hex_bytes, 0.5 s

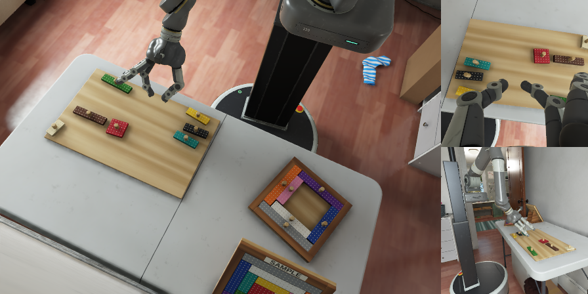R -104 905 606, -20 82 -53, -95 -2 32, 25, tips 0 -25 176, 30 119 162, 0 23 178, -30 123 159. Camera 1015, 9 90 42, 99 -10 0

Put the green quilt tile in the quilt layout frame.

6ACDDF7936B26BFA21D548008008008007EF80E800800800800800800
